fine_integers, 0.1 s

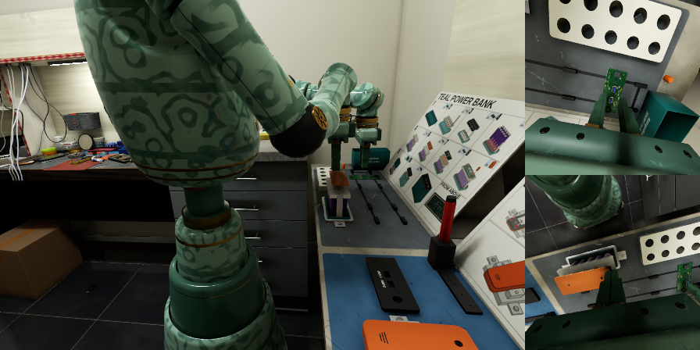R 347 53 106, 2 0 -100, 15 99 0, 0. L 483 229 51, 1 0 -100, 14 99 0, 22. Base. Camera 173 -648 338, -3 94 -33, 100 1 -6
34704,5284,10613,2348,31176,-8,15,48347,22855,5101,2211,31238,44,2186,0,0,0

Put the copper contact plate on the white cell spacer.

34491,5622,10172,1941,31208,-7,18,48341,22834,5107,2211,31238,43,2186,-7,0,0
